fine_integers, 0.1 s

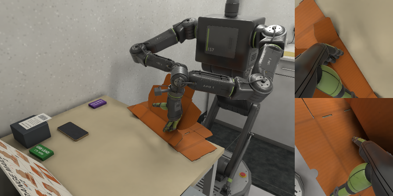R 360 -67 816, -23 -5 -97, 95 21 -24, 96, tips 14 -8 124, 22 141 101, 1 154 101, -18 136 106, -39 125 83. L 520 -34 886, -10 -77 -63, -10 -63 77, 96, tips 15 12 123, 21 -106 124, 4 -106 125, -10 -99 124, -24 -94 106. Base. Camera 1175 509 1402, -65 -61 -44, -68 73 -2
36046,-6741,81606,-18659,-23210,2860,9600,1367,-845,12370,2209,14073,10050,147,15433,10125,-1839,13600,10606,-3876,12507,8306,51998,-3422,88555,22530,-1633,-555,9600,1527,1225,12297,2106,-10570,12421,385,-10603,12507,-1040,-9891,12409,-2413,-9438,10550,0,0,0

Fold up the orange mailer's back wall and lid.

35233,-7019,80277,-18177,-22661,3740,9600,1392,-780,12288,2260,14045,10097,957,14423,11131,-1132,12342,11513,-3882,12542,8255,51380,-3351,87298,22317,-1653,-732,9600,1531,1243,12330,2101,-10566,12423,386,-10621,12504,-1941,-13042,11058,-3511,-10335,10252,0,6,0
